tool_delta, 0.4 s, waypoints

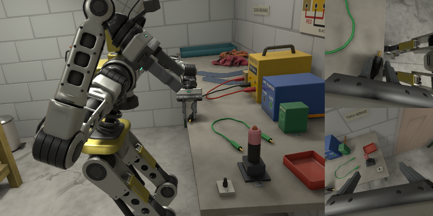R 18 148 545, 70 71 -7, -10 0 -100, 110. L 75 462 1026, -9 83 -55, -99 0 15, 33. Base. Camera 480, -4 37 93, 100 10 0

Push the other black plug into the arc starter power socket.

L498501502
